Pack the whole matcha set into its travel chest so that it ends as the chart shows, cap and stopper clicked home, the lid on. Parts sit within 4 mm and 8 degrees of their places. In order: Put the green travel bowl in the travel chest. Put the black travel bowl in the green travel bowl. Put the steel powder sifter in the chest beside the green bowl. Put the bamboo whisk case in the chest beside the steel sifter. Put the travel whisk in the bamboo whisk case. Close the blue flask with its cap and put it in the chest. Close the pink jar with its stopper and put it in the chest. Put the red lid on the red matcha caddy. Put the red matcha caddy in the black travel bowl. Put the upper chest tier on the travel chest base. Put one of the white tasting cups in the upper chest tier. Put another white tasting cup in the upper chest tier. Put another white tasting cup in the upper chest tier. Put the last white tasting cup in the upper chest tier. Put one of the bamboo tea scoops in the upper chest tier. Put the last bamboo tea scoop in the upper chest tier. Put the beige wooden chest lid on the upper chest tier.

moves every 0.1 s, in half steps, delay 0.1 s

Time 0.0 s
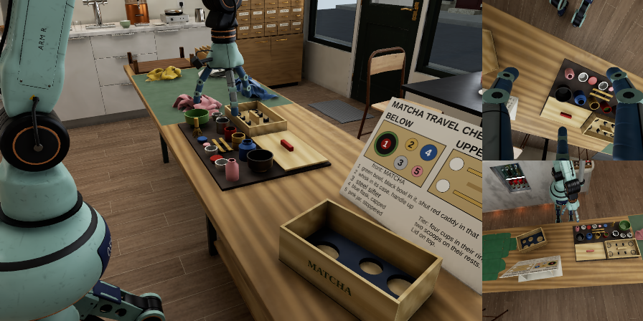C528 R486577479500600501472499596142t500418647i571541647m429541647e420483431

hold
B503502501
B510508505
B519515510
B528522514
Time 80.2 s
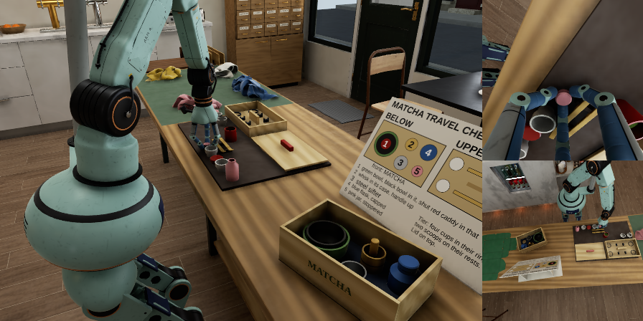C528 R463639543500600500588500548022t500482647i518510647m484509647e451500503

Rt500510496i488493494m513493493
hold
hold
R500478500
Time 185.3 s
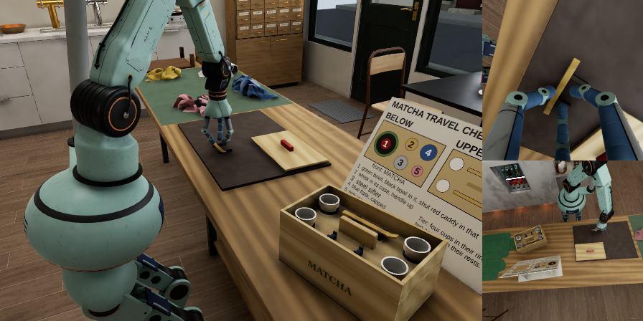C528 R474636541498600499590503544027t500478647i519510647m481511647e455500500

R500520500
hold
Ri501501500
hold
Rt500505500i496498500m504498500
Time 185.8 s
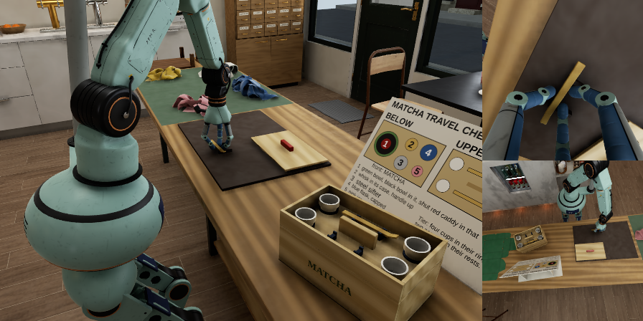C528 R474639541498600499590502544026t500479647i518510646m482511646e456501501

Ri497498500
Rt500505500i496498500m504497500
Rt500505500i496498500m504497500
R500498500t500500499i496498500
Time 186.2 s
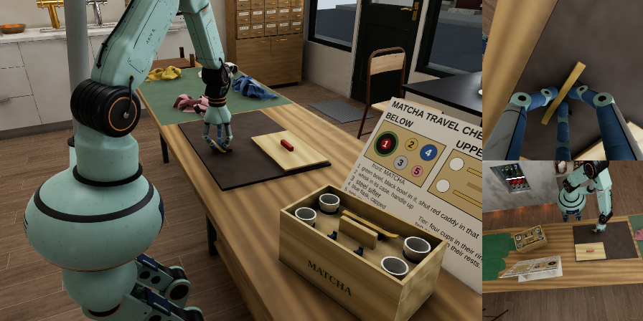C528 R474639541498600499590503544018t500483647i514509647m486509647e456501501

R500484500t500503498i497498498m503498498
R500468500t500507496i494496496m507496495
R500454498t500508497m506496496
R500450500t500508497i497496498m504496498
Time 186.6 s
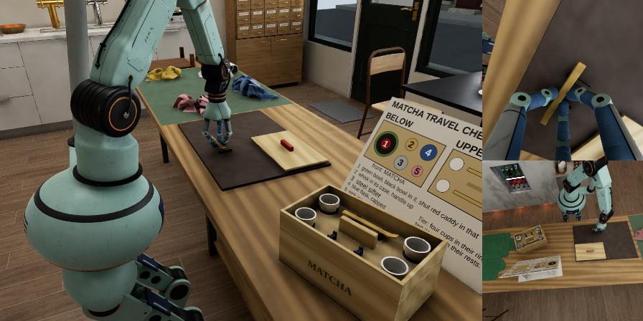C528 R474632541498600499590502544011t500484646i510508644m491508644e454498498

R500456500i497496498m503496498
R500466500
R500482500
hold
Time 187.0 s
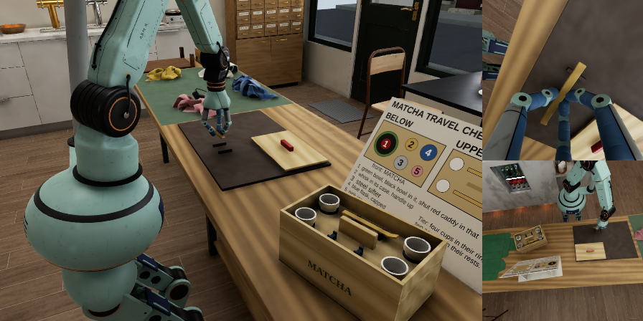C528 R474625541498600499590502544011t500484646i510508644m491508644e451494493

hold
R504478497
R506456489500506500500
R518452456500524500500
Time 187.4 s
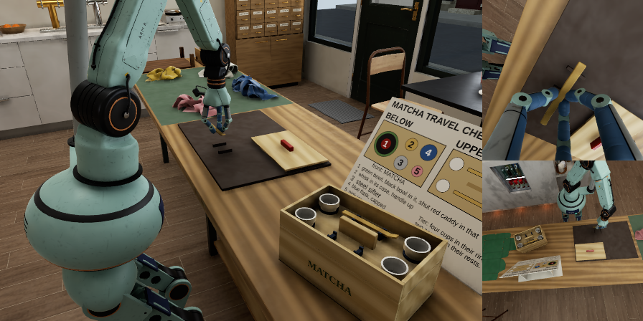C528 R475619538498600499592502540011t500484646i510508644m491508644e449492490

R534460420500542500500
R545470400500552498500
R547478390500558498500
R548484387498560498500
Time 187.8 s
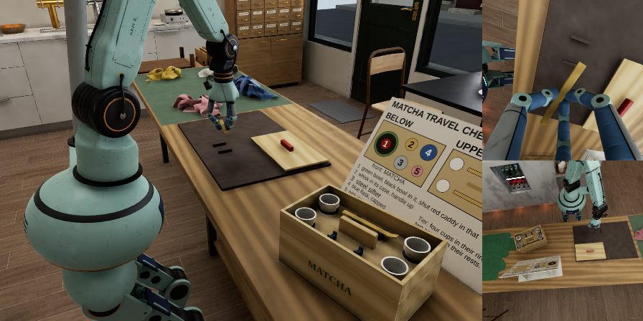C528 R485613516498600501600502500011t500484646i510508644m491508644e446486476

R550488385498560498500
R550490385498562498500
R550488385498562498500
R550488385498562498500
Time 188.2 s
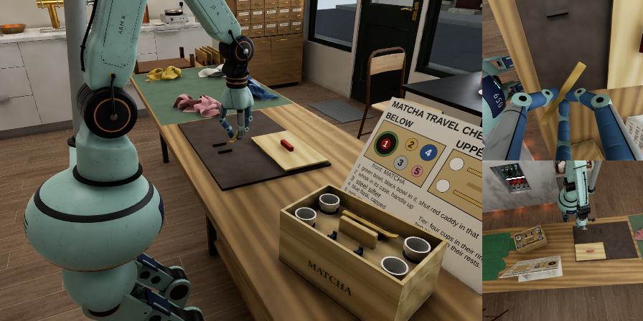C528 R495610494499600501592502460011t500484646i510508644m491508644e444483467

R548490385498562498500
R550490385496562499500
R552488385496562499500
R552490385496560499500
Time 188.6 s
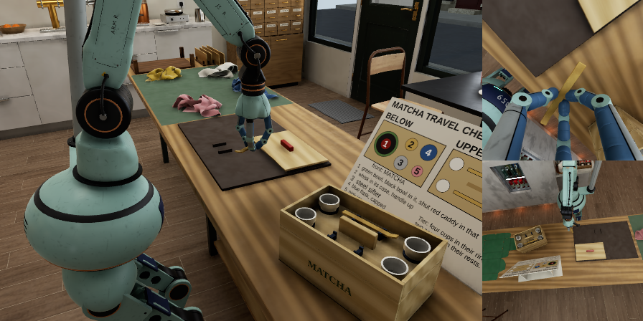C528 R507608469499600501564501423010t500484646i510508644m491508644e446483462

R552490385496560499500
R550490385498562498500
R552490385498562498500
R552488385496562501500
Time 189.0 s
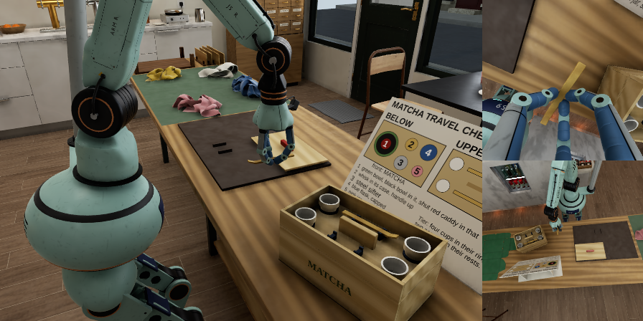C528 R519605441500600501517501401010t500484646i509508644m491508644e453485456

R552490385496562501500
R552490385496562499500
R552490385496562499500
R554490382496562501500
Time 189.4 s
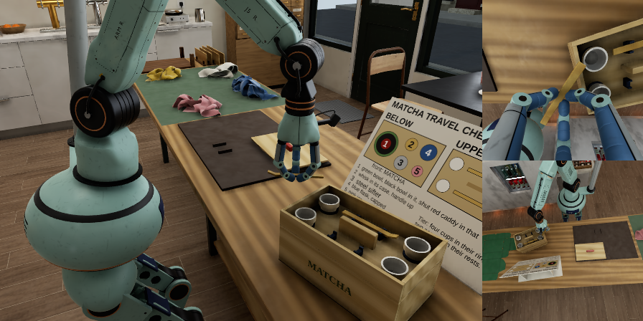C528 R529602419500600500476500403010t500484646i509508644m491508644e463490447

R554492382498562500500
R552498383498562498500
R550506387496560499500
R542526407496548501500
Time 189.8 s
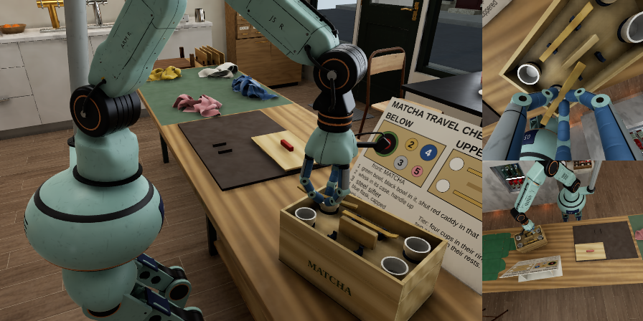C528 R540602394499600499435499424010t500484646i509508644m491508644e474500434

R530548433498534500500
R516554467498520498500
R506548491
R502528500
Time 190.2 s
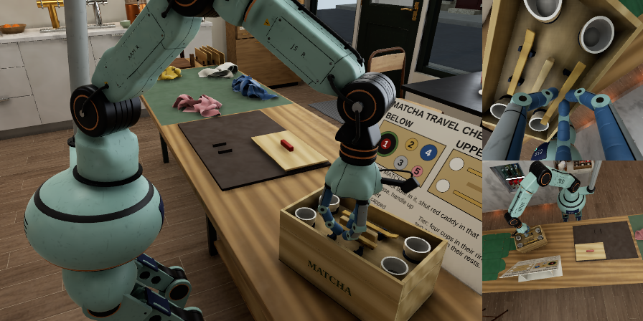C528 R545612385499600499423498436010t500484646i509508644m491508644e480509427

hold
hold
hold
R498506500498498498500
R496512501495496497500
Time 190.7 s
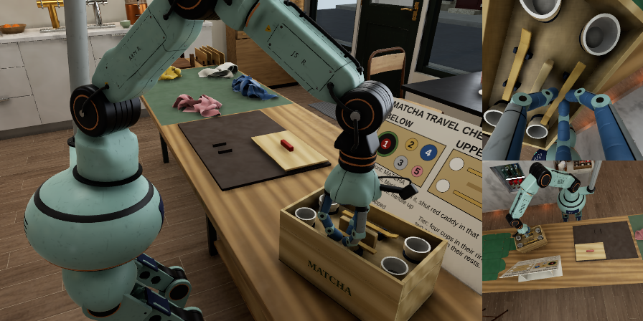C528 R545613384499600498423498436010t500484646i509508644m491508644e481509427

R498514500495498497500
R500512500
R500508500
hold
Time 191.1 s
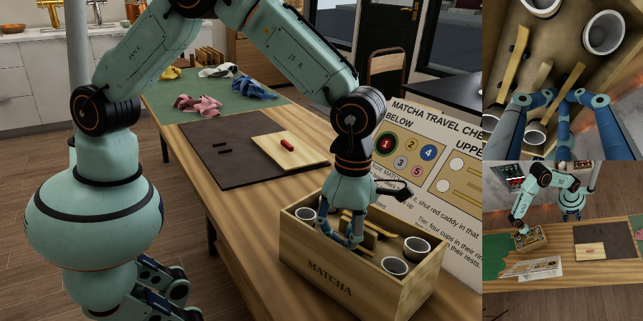C528 R544616384501600496424498435010t500484646i509508644m491508644e481509427

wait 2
Rt500503499i499498499m501498499
Rt500499500i499500500m501500500
Rt500498500i502501500m498501500
R502502500500500500500t500496500i503501500m497501500
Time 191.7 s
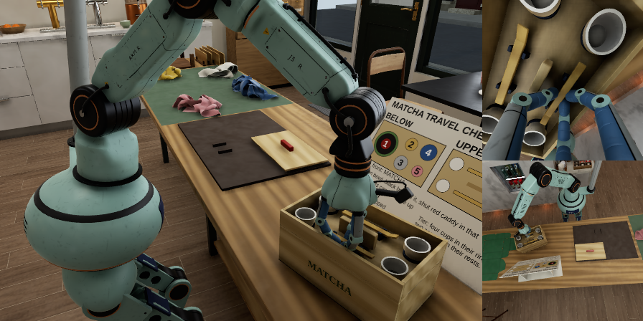C528 R544616384501600496424498435013t500483646i510509644m491509644e481509427

Rt500497500i503501500m497501500
hold
Rt500497500
Rm498502501
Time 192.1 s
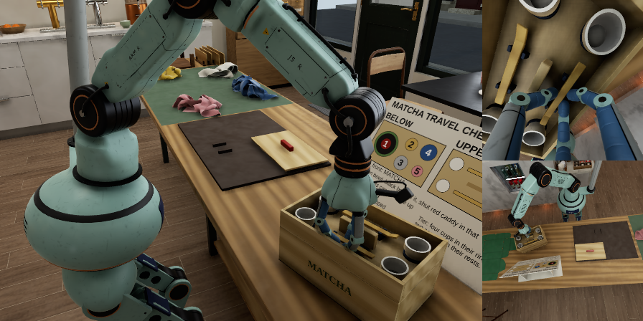C528 R544616384501600496424499435014t500483646i512510644m490509644e481509427

Rt500496501m497502501
Rt500495502
R502500502m497503501
R502498502t500495502
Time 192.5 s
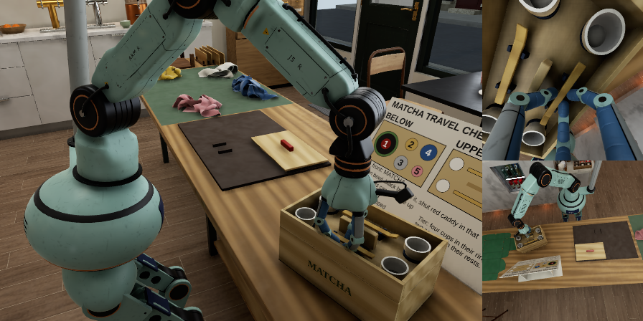C528 R544616384501600496424499435016t500482646i512509644m489509644e481509427

R500496502t500495501
R500496500t500495501
R500488500m499503500
R500476500
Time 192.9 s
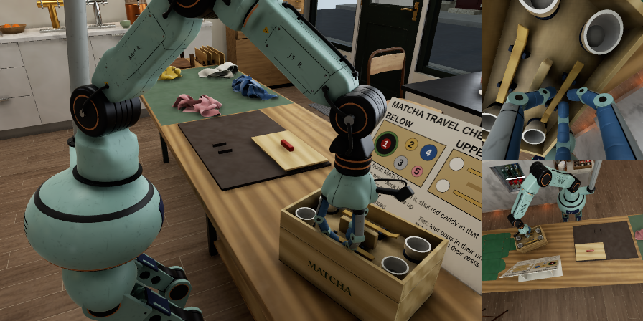C528 R544614384501600496424498435020t500478647i512510645m487510645e480508427

R500468500t500500501
R500468500t500502500i502500501m498499501
R500476500i504500501m497498501
Rt500502499m497498501
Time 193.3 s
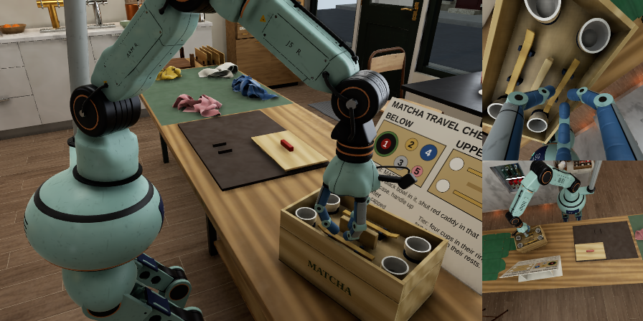C528 R544608385501600496424498435022t500479647i514510645m485511645e478506429

Ri503501501m498499501
hold
R500500500m499500501
R501490504500498500500t500488500i512506501m489506501
R501470514500492500500t500485500i514508500m486508500
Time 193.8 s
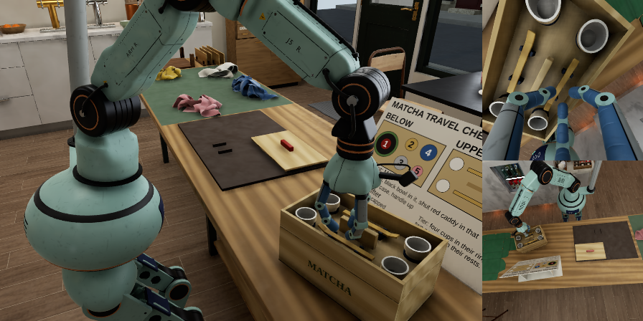C528 R544607385501600496424498435024t500480646i517510646m483510646e478505429

R497464541500478500500t500487500i512506500m488507500
R496472578502458500500
R495486605502444500500
R494496619502438502500i501501500
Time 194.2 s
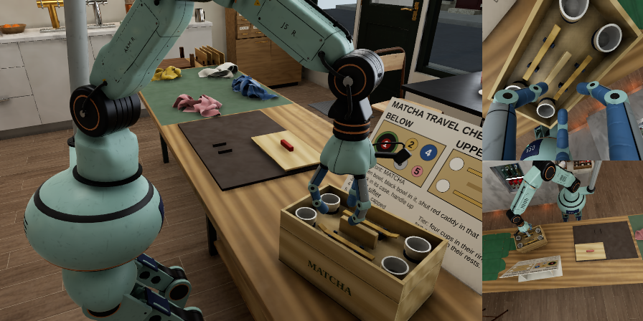C528 R543601400503600497446499416054t500465647i530517646m470518647e473499437

R494504623502434502500
R495508625502432502500
R495508625502432502500
R494508623502434502500
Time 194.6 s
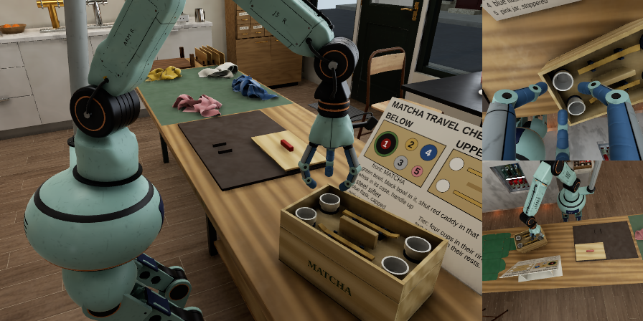C528 R542602424503600498488499401055t500465647i530518646m469518647e469494449

R494508623502434502500
R495510625504434501500
R497510625504434501500
R496510623502434502500
